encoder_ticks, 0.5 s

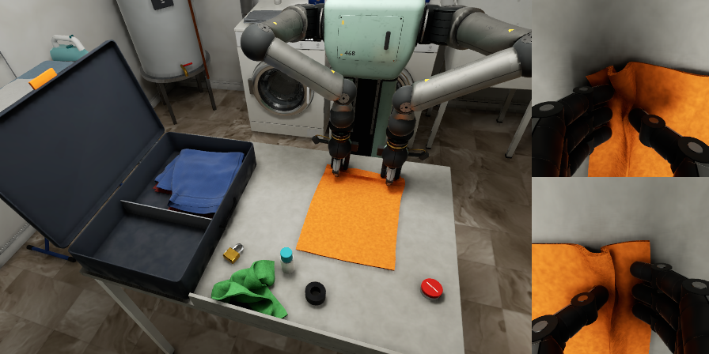R joints 104 11 -119 114 -60 4 11, 400 -28 20, -3 -1 -100, -100 0 3, 21, tips 0 -20 144, 23 18 146, 0 19 146, -23 18 146. L joints 103 32 -121 123 -65 -1 -4, 405 146 21, -3 0 -100, 100 -1 -3, 15, tips 0 17 145, 23 -15 147, 0 -15 147, -23 -15 147. Torso joints 685. Base. Camera 1267 105 853, -64 -31 -70, -34 93 -10
3233,2169,688,3347,1363,2093,2168,21,0,-20,144,23,18,146,0,19,146,-23,18,146,3225,2409,675,3443,1314,2039,2008,15,0,17,145,23,-15,147,0,-15,147,-23,-15,147,685,0,0,2048

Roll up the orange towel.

3234,2167,688,3340,1363,2093,2162,8,0,-14,145,23,11,146,0,12,146,-23,11,146,3235,2405,664,3438,1325,2041,2010,0,0,-3,137,23,-2,143,0,-2,143,-23,-1,143,684,0,0,2048
